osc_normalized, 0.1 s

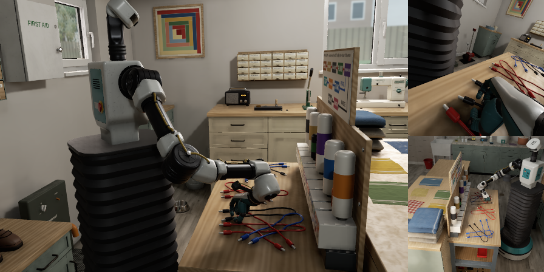R 253 -357 3, -28 22 -93, 34 93 12, 12, tips 17 28 107, 18 66 108, 6 44 74, -10 40 66, -21 39 60. Base. Camera -472 -1286 593, 53 82 -22, 83 -55 -4

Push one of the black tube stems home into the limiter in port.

[-0.001, -0.001, -0.004, 0.000, 0.000, 0.000, 0.75, 0.000, 0.000, 0.000, 0.000, 0.000, 0.000, 0.000, 0.000, 0.000, 0.000, 0.000, 0.000, 0.000, 0.000, 0.000, 0.000, 0.000, 0.000]
